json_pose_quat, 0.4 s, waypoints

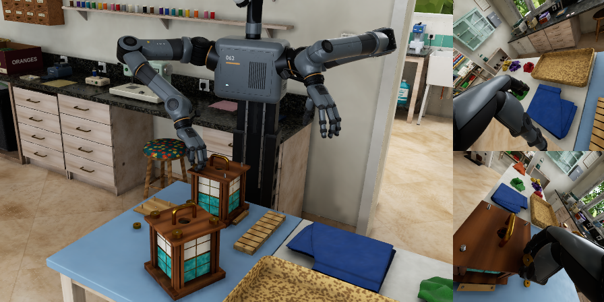R 476 -67 201, -1 -1 -100, 55 83 -1, 27, tips 18 25 124, 26 70 125, 6 67 124, -14 43 56. L 451 336 390, 0 -1 -100, -71 -70 1, 96, tips 17 13 122, 29 -106 123, 6 -107 125, -18 -107 121. Base. Camera 1789 485 824, -88 -30 -37, -33 94 3
{"right": {"position": [0.476, -0.067, 0.201], "rotation": [0.002, -0.289, -0.957, 0.006], "gripper": 0.027, "thumb": [0.018, 0.025, 0.124], "index": [0.026, 0.070, 0.125], "middle": [0.006, 0.067, 0.124], "ring": [-0.014, 0.043, 0.056]}, "left": {"position": [0.451, 0.336, 0.390], "rotation": [0.005, 0.922, -0.387, 0.002], "gripper": 0.096, "thumb": [0.017, 0.013, 0.122], "index": [0.029, -0.106, 0.123], "middle": [0.006, -0.107, 0.125], "ring": [-0.018, -0.107, 0.121]}, "base": [0.000, 0.000, 0.000]}

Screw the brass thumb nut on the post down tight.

{"right": {"position": [0.477, -0.067, 0.201], "rotation": [0.000, -0.099, -0.995, 0.008], "gripper": 0.029, "thumb": [0.017, 0.024, 0.124], "index": [0.025, 0.070, 0.125], "middle": [0.006, 0.069, 0.125], "ring": [-0.014, 0.041, 0.062]}, "left": {"position": [0.451, 0.337, 0.389]}, "base": [0.000, 0.000, -0.001]}
